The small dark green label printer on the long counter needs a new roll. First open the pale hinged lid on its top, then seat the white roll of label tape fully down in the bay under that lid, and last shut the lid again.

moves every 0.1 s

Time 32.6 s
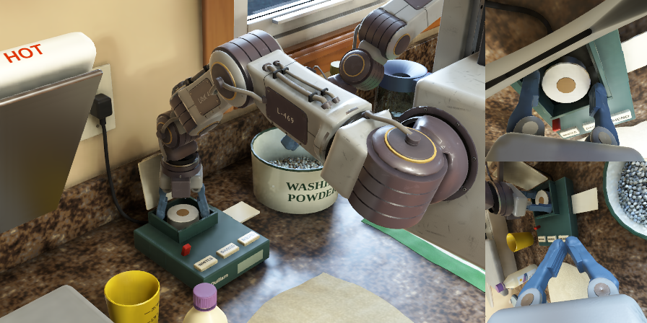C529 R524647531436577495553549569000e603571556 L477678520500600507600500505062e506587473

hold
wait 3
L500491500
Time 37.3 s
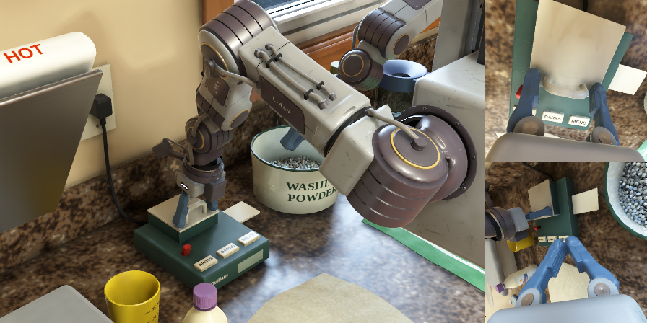C529 R523647531436576495553549569000e603571556 L483674514485598515570500571062e503575466

R501500500500500500540 L502481497
R501499499500500500540 L503467494
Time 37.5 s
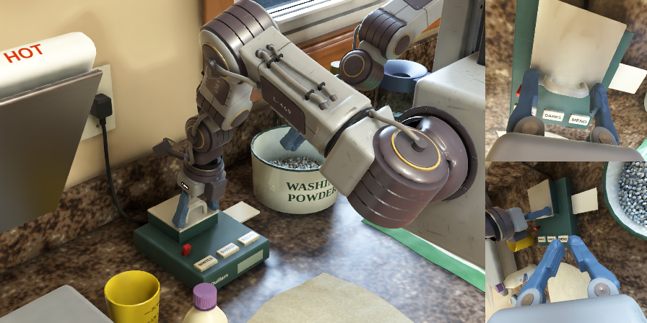C529 R524648531436576495553549569009e603571556 L484673514485598514571500571068e503574466

R500499500500500500540 L505455488
R500500500500500500540 L510451480
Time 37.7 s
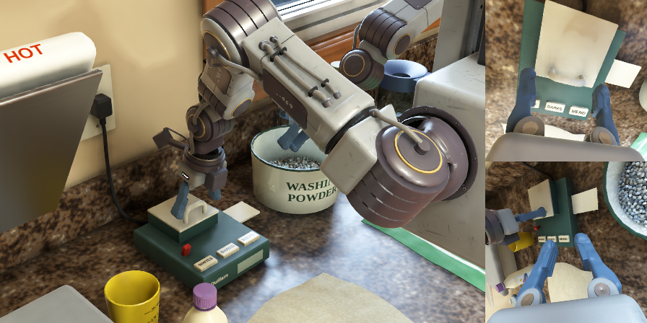C529 R524647531436576495553549569026e604571556 L484667513485598515570500571072e504569464

R500500500500500500540 L514450472
R500500500500500500537 L516450468
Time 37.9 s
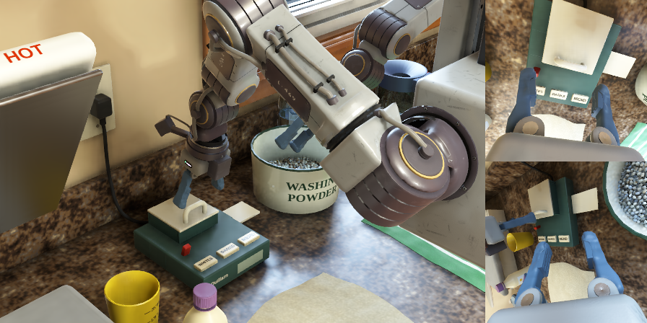C529 R524647531436576495553549569044e604571556 L486659509485598515571500571072e505562459

L514458471
L512468477
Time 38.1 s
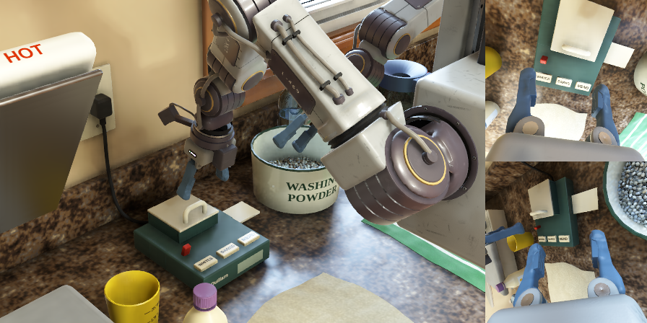C529 R524647531436576495553549569062e604571556 L488652504485598515570500571072e506555453

L508480486
hold
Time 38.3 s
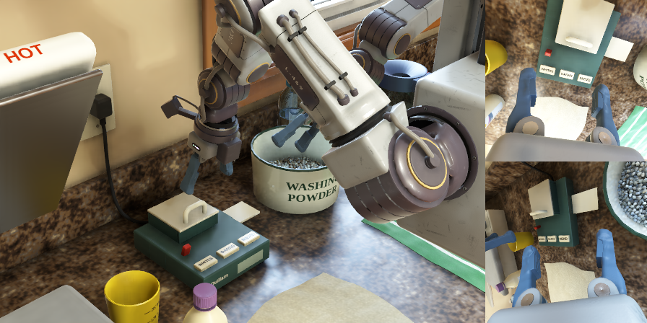C529 R524647531436576495553549569072e604571556 L490648501485598515571500571072e507552450

hold
hold
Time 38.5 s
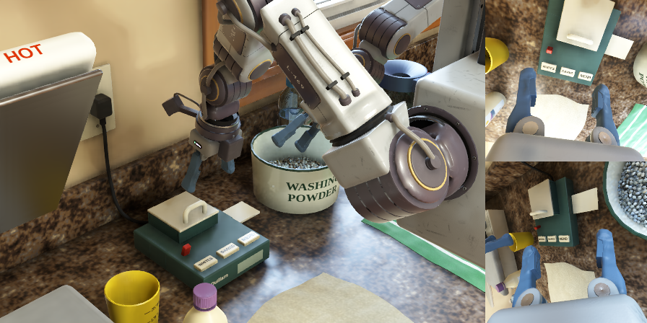C529 R524647531436576495553549569072e604571556 L490647501485598515571500571072e508551449

hold
hold
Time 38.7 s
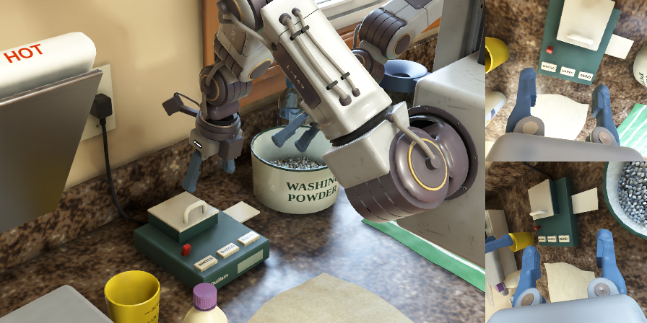C529 R524647531436576495553549569072e604571556 L490647501485598515571500571072e508551449

hold
hold
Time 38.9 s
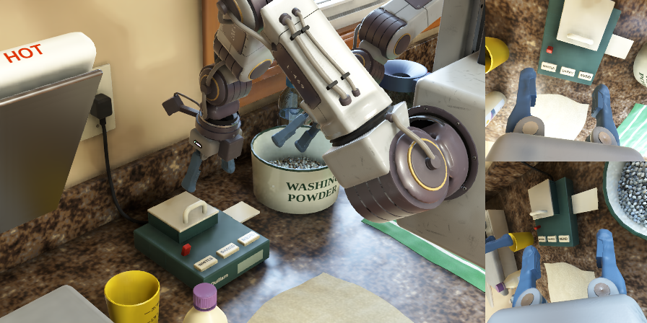C529 R524647531436576495553549569072e604571556 L490647501485598515570500571072e508551449

hold
hold
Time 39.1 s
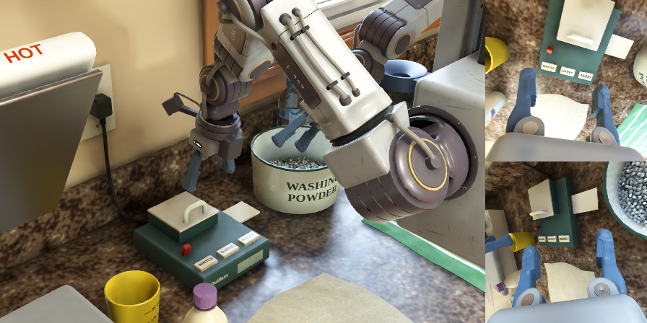C529 R524647531436576495553549569072e604571556 L490647501485598514570500571072e508551449

hold
hold
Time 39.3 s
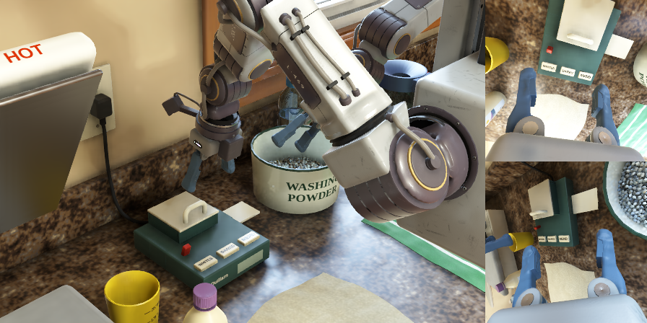C529 R524647531436576495553549569072e604571556 L490647501485598514570500571072e508551449

done
